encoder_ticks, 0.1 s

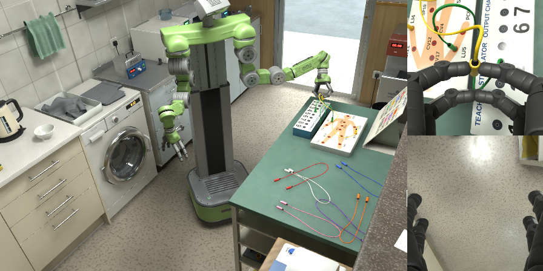R joints 25 -36 95 55 115 155 60, 397 -342 912, -2 3 -100, 87 48 0, 126, tips 18 -74 147, 18 74 147, -18 74 147, -18 -74 147. L joints 86 7 64 38 109 -157 38, 258 628 943, 57 -24 -78, -67 -68 -28, 6, tips 18 10 131, 18 -12 130, -18 -6 129, -18 6 130. Torso joints 679. Base. Camera 1975 -508 2111, -80 17 -57, 27 96 -9
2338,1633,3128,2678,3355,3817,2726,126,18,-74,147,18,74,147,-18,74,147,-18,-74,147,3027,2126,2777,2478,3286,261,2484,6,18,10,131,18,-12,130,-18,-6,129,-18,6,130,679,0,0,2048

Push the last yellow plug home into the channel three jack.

2338,1633,3128,2678,3355,3817,2726,126,18,-74,147,18,74,147,-18,74,147,-18,-74,147,3039,2126,2809,2394,3293,243,2553,0,18,5,128,18,-3,125,-18,0,126,-18,0,126,679,0,0,2048
